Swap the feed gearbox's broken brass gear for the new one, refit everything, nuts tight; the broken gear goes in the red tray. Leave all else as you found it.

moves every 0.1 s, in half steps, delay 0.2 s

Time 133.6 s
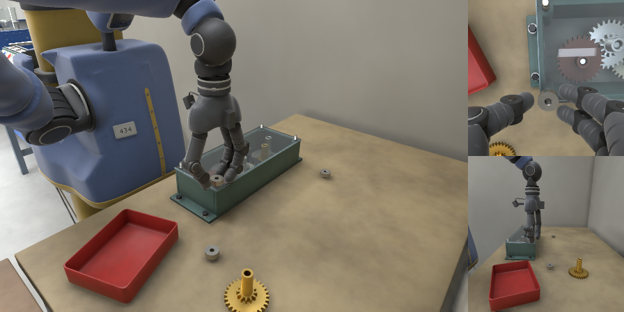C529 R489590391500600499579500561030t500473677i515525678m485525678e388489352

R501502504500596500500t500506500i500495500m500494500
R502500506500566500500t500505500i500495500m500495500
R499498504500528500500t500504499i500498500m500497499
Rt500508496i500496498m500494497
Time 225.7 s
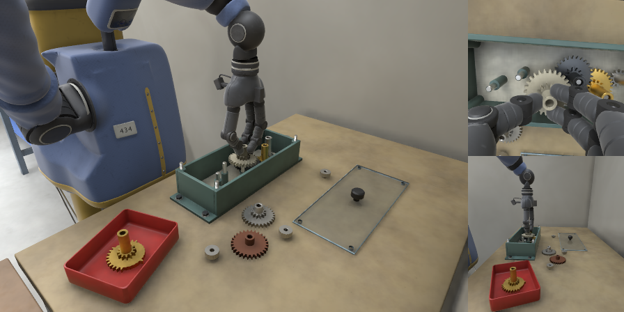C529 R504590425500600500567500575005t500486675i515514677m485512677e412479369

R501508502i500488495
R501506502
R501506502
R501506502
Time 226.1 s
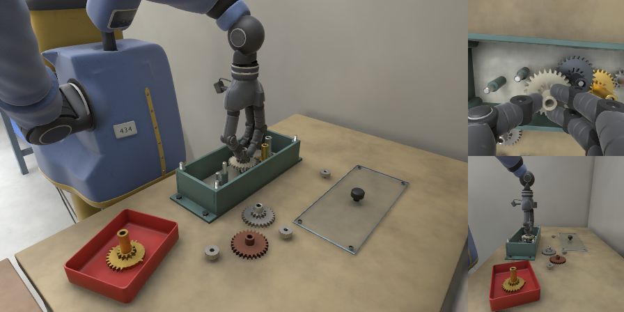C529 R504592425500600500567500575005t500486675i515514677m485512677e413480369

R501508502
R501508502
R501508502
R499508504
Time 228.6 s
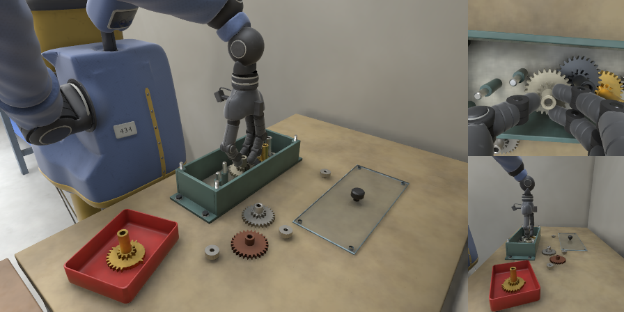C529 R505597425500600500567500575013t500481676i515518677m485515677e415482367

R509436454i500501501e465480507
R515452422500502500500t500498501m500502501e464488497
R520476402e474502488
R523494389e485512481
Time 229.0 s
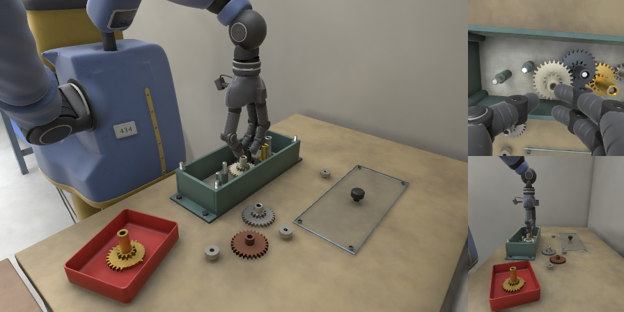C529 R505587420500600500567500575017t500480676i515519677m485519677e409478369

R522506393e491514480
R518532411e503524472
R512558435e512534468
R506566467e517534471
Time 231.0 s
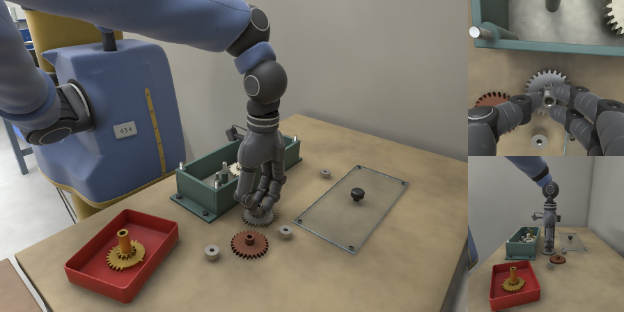C529 R512606389500600500567500574009t500484677i515516678m485514679e410490357

R499502502t500516493i500487495m500490495
Rt500517493i500486495m500489495
Rt500514494i500488495m500491496
Rt500515493i500487495m500491496
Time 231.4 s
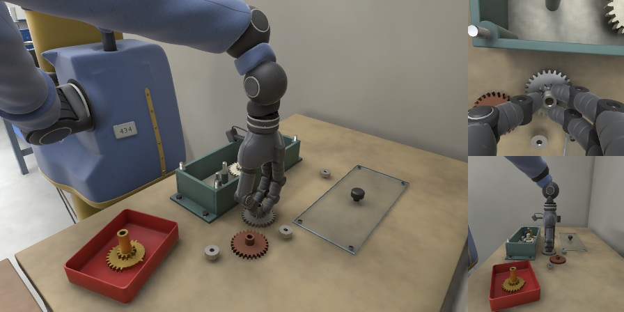C529 R512607389500600500567500574005t500486676i515515678m485512678e410491356

R501496502
R501478502e496490509
R501454502t500512495i500488496m500493497e490478517
R499422504t500514494i500487495m500491497e482466525
R498402507i500486494m500491496e477460531
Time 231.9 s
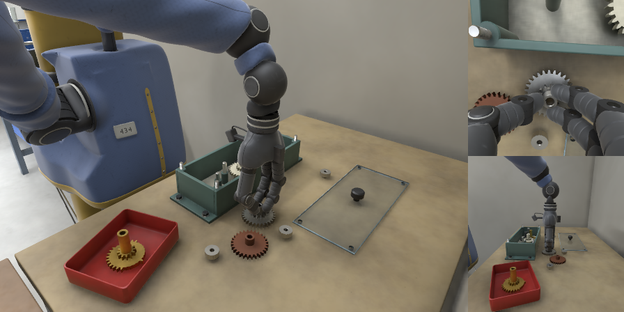C529 R512606389500600500567500574004t500486676i515515678m485511677e410490357

R492394519e474456536
R480402536500498500500e472458534
R465432563e469468525
R450466585e471482514
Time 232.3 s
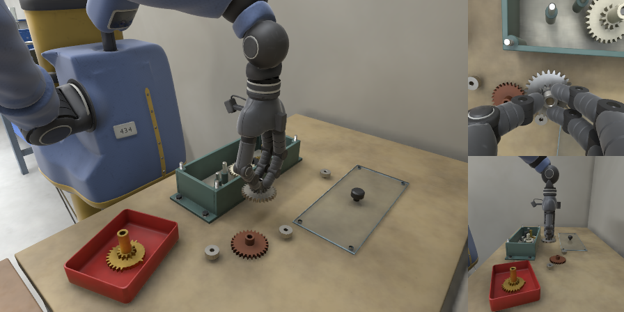C529 R511588390500600500567500574004t500487676i515515678m485511677e405481363

R443488598501498502500e476490504
R441498598e482494501
R447512590e488500495
R456526576e497510490
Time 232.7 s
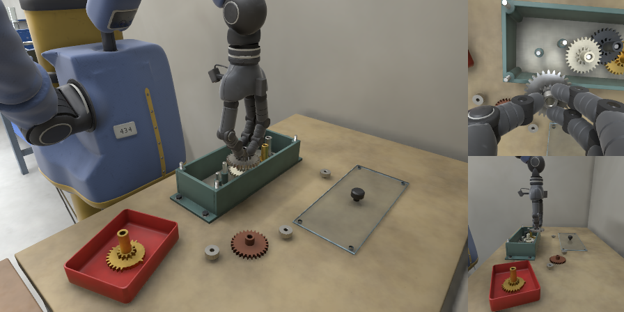C529 R503579403501600499566500575004t500487676i515515678m485511677e398476367

R475536546e508516483
R490538519
R499524504
R499508502500498500500
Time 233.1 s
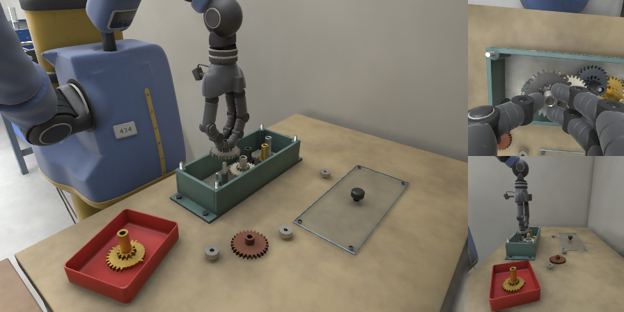C529 R493584420500600499566500575004t500487676i515515678m485511677e397476367

R499496504
R499496504500500500500
hold
R501502502500506500500
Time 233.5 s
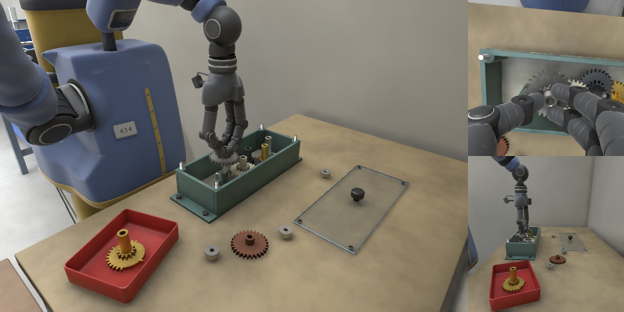C529 R492587420500600500565500576004t500487676i515515678m485511677e399478365

R501504504500512500500
R499506504500510500500
R499506504
R501506504
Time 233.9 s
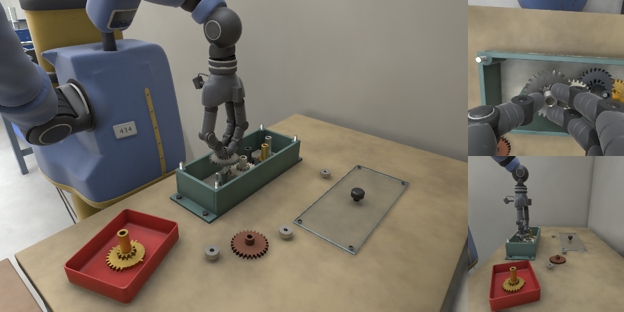C529 R493588420500600500569500573004t500487676i515515678m485511677e399479365

R501506502
R501506502
R501506502
R501506502
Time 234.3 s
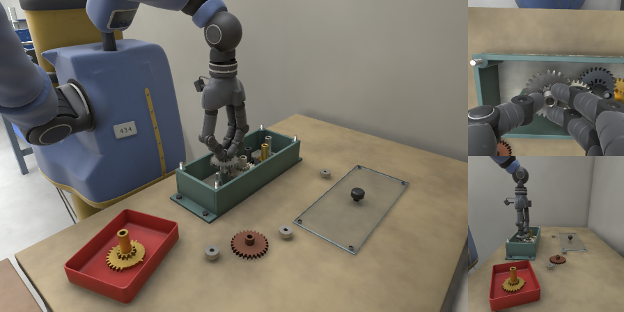C529 R493590421500600500570500572004t500487676i515515678m485511677e400480364

R501506502
R501506502
R501506502
R501506502
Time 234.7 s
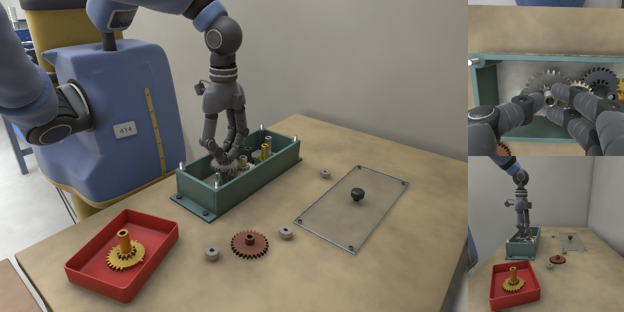C529 R493592420500600500570500572004t500487676i515515678m485511677e401481363

R501506502
R501506502e499504496
R501506502e499504496
R501506504e501504496
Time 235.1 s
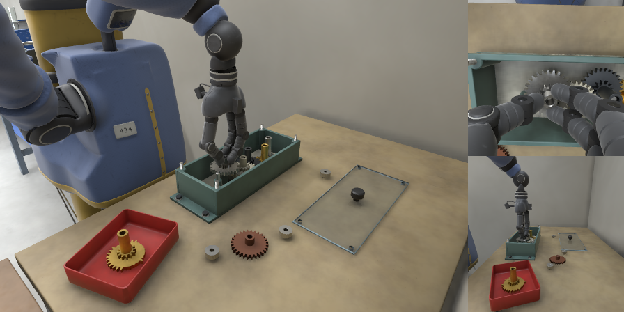C529 R493594420500600500570500572004t500487676i515515678m485511677e402482362

R501508504
R501508504
R501508502i500485494m500492497
hold
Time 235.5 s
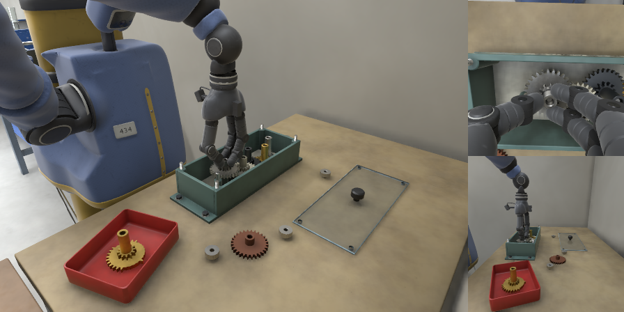C529 R493596420500600500570500572004t500486676i515515678m485511677e403482362

hold
R501502504t500507497i500493497m500496499
Rt500499500i500499500m500499500
Rt500499500i500502500m500501500
Rt500498500i500503500m500503500
R499500502t500497500i500504500m500505500
R499494502t500495500i500506501m500508501
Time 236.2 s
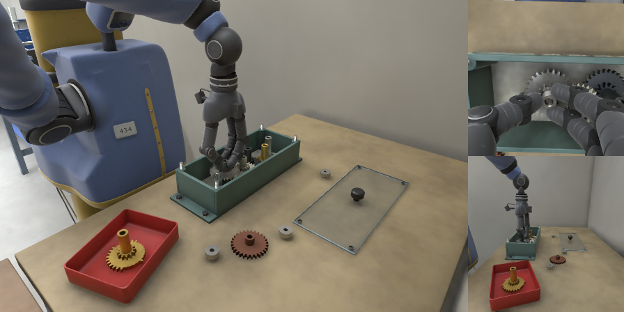C529 R493597420500600500570500572007t500484677i515515677m485511677e403482362

R501478502t500495500i500506501m500509501
R501460498t500497500i500504501m500507501
R507442471i500499500m500503500e467482509
R514438441i500498500e460482506
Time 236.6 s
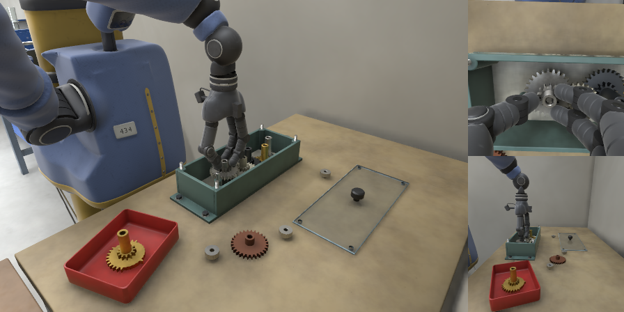C529 R493596420500600500570500572018t500479677i515521678m485518678e402482362

R522454410500498500500m500499500e468494496
R527480390e480508487
R531496380e490514484
R530498378498498501500e496512485
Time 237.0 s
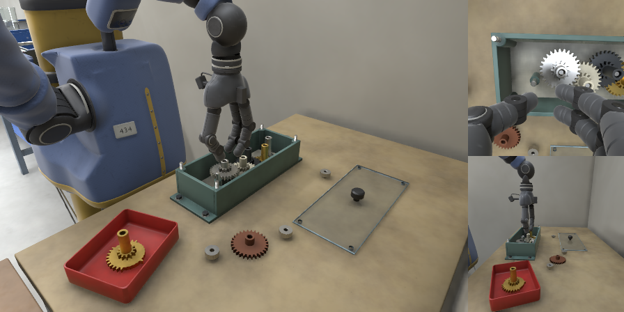C529 R496585409500600501569500572020t500478677i515521678m485521678e396479363

R529500381e502512485
R526508386498498499500e509516485
R521540406e514528476
R516570434496498499500e521540468
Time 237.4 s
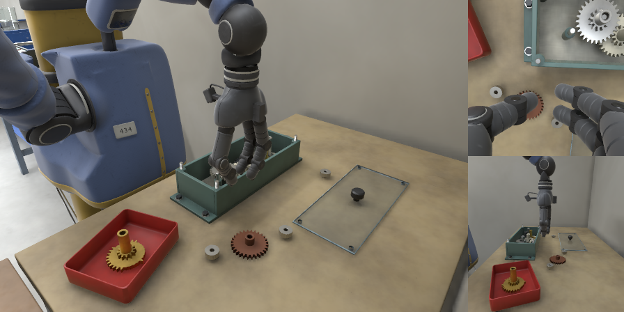C529 R502584383500600502568499573020t500478677i515520678m485520678e394482360

R510578466e521540468
R504564491e516532473
R499534504
hold
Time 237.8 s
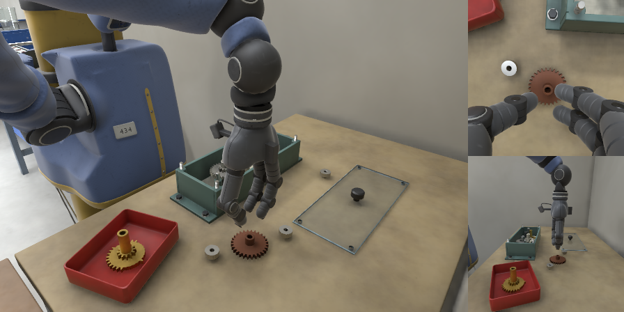C529 R506597367500600501568500574020t500478677i515520678m485520678e398488355

R499500504500498500500
hold
R501498502500500500500
R501498502
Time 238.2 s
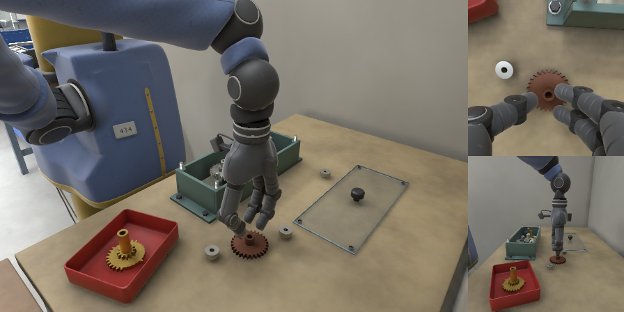C529 R505601368500600500567500574020t500478677i515520678m485520678e398490353

R502510501
R504522501
R502526501
R501524502t500504500i500496500m500497500
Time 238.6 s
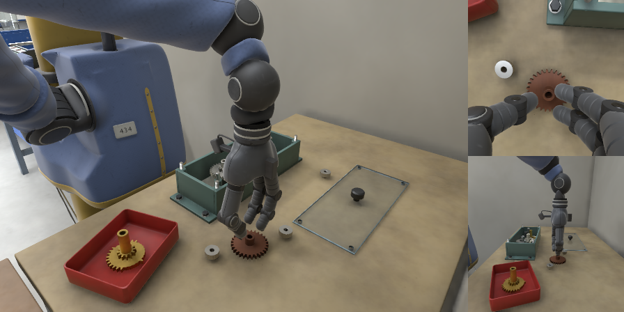C529 R506602367500600500567500574020t500478677i515520678m485520678e399491352

R499518502t500505500i500495500m500496500
R501512502t500505500i500495500m500496500
R501504502t500505500i500495500m500496500
Rt500505500i500495500m500496500
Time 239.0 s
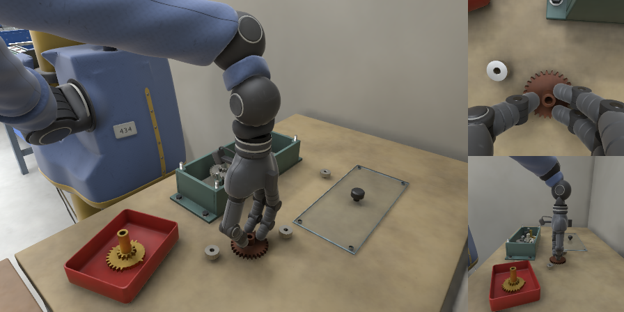C529 R506608367500600500567500574014t500481677i515518678m485518678e400494350

R499500502t500499500i500500499m500496500
Rt500504498i500497498m500498499
Rt500510496i500492497m500494498
R501500502t500515494i500488496m500491496
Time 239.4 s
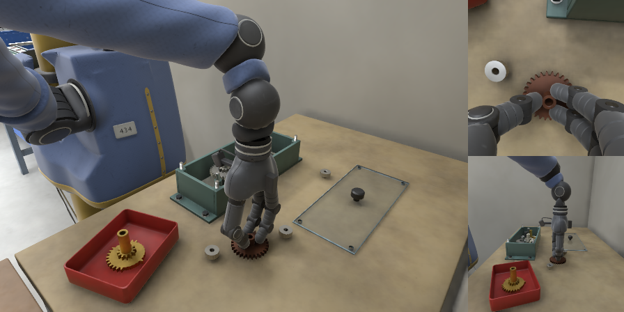C529 R506609367500600500567500574009t500484677i515515679m485515678e400494350

Rt500513495i500490497m500492497
Rt500511495i500492497m500491496
R499496502t500514494i500490496m500490496
R499480502t500515493i500489495m500488495e496490507
R501456504t500510496i500492497m500492497e492480517
